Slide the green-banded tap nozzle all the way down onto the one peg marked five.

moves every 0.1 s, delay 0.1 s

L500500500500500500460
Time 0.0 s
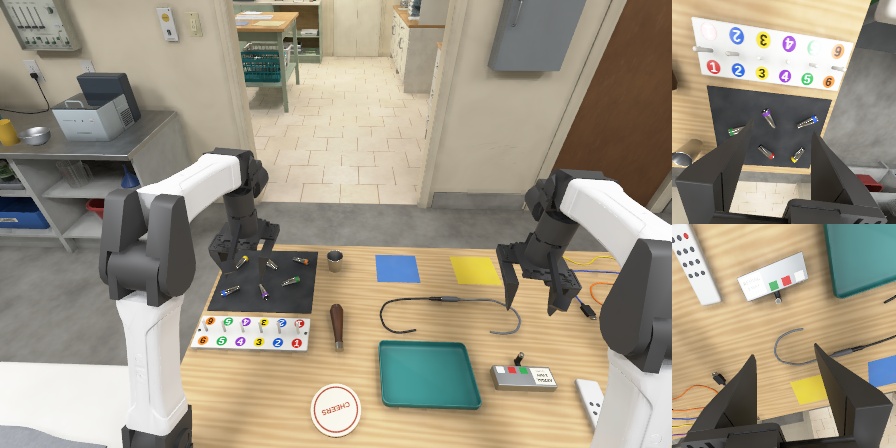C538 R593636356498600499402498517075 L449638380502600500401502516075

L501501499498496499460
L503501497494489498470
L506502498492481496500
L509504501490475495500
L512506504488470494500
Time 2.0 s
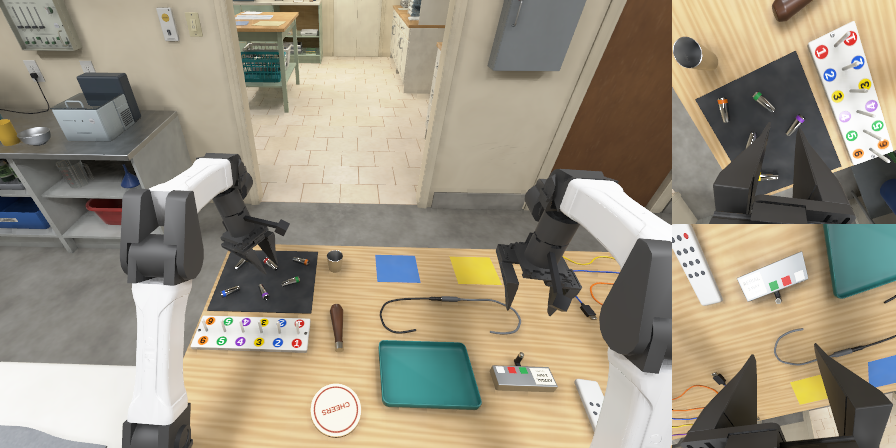C538 R593636356498600499402498517075 L461642393531595491440512421034

L513494517496469491500
L512493517497469491500
L512491518498469491500
L511490518498469491500
L510491518498469491500
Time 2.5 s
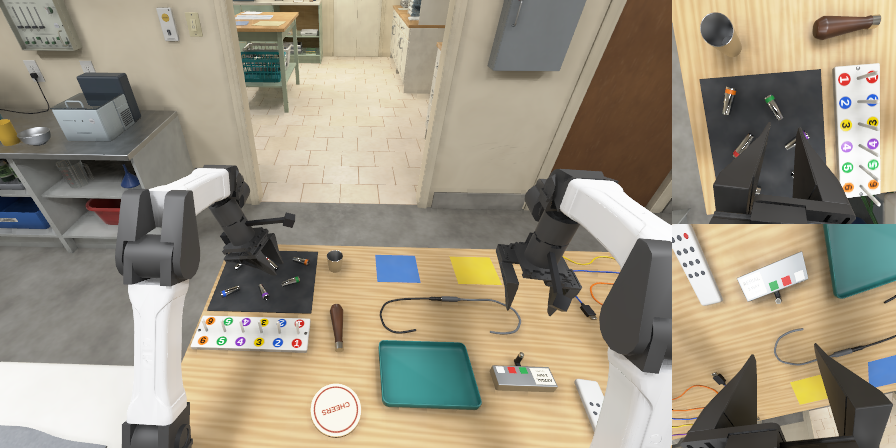C538 R593636356498600499402498517075 L465644396540592493469506405034

L509492518498469491500
L508493517498469491500
L507494517498469491500
L510494514498471491500
L514496510497473491500
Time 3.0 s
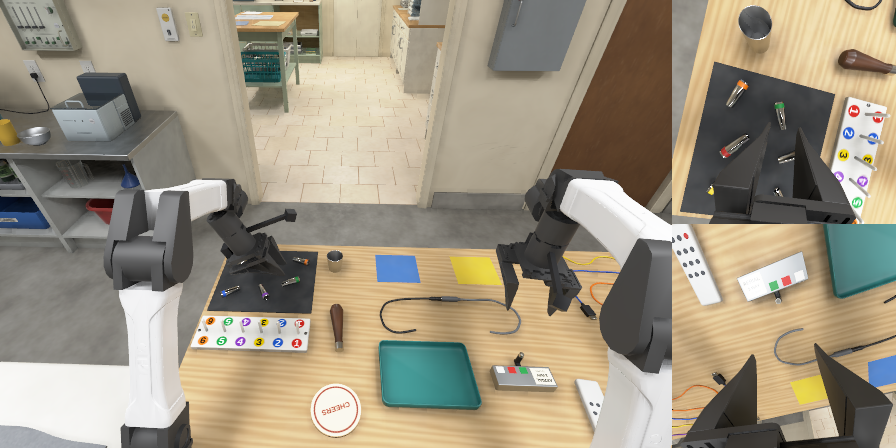C538 R593636356498600499402498517075 L468647398547588499500499400034

L515496506497477492500
L513496503497481493500
L510493503499486495500
L508490505
L506488506503494497500
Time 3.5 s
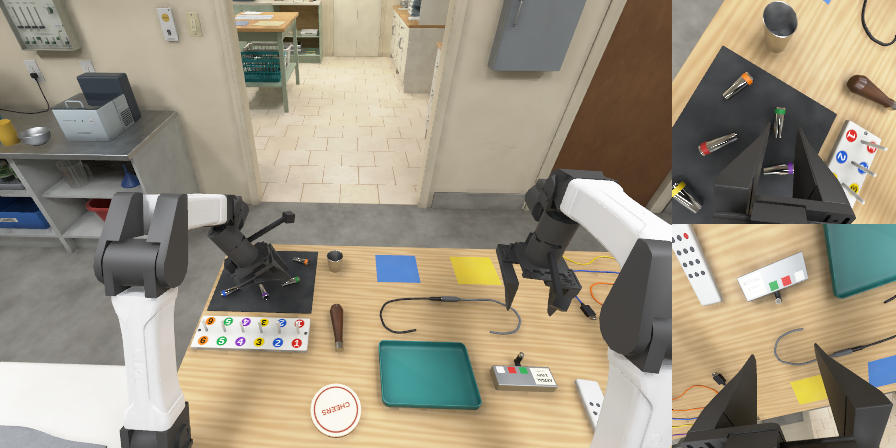C538 R593636356498600499402498517075 L471651397551586502523489403034

hold
hold
L502499503503498497500
L498515505503497496500
L496526504502497496500
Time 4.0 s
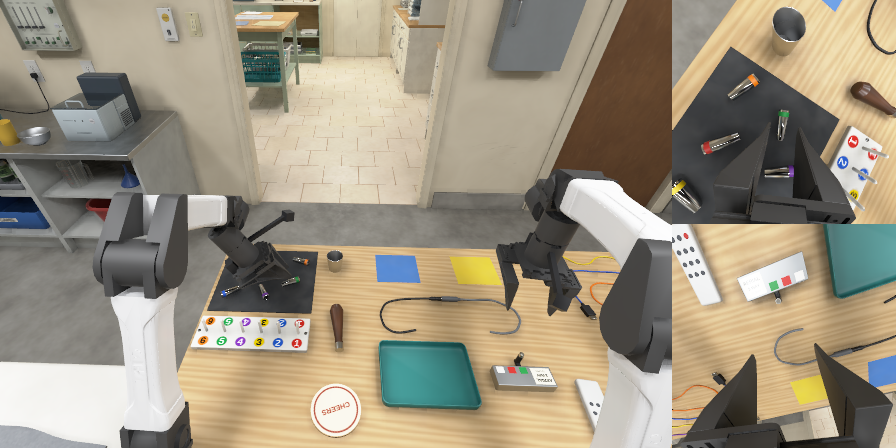C538 R593636356498600499402498517075 L471651398552586505526490404034

L496531502501497497500
L497529502499497497500
L498527501
L499521500
hold
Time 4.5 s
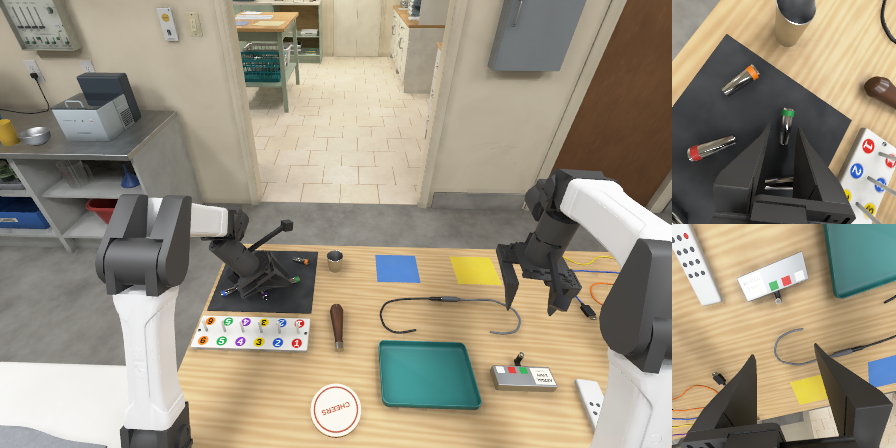C538 R593636356498600499402498517075 L470658398553585506527490404034

hold
L500511500498499499466
hold
hold
hold
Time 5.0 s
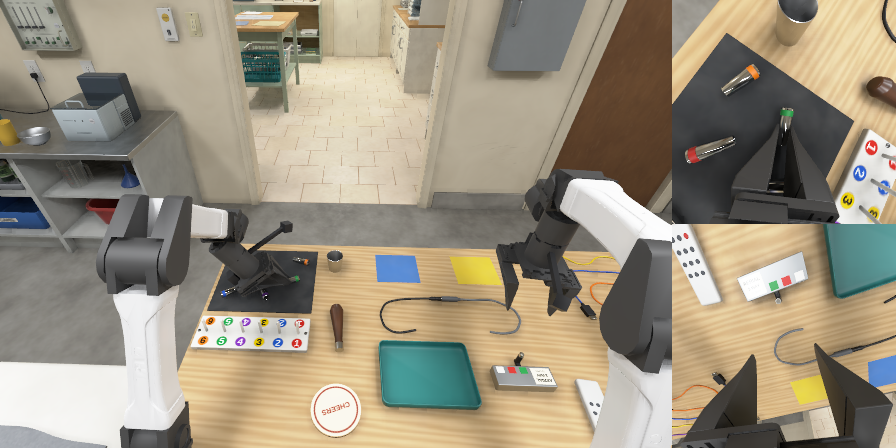C538 R593636356498600499402498517075 L470659398554584507527491404013

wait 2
L498492495501503505506
L497475491504508510500
L494467488507512516500
L491461487511515521500
L490459489514518522500
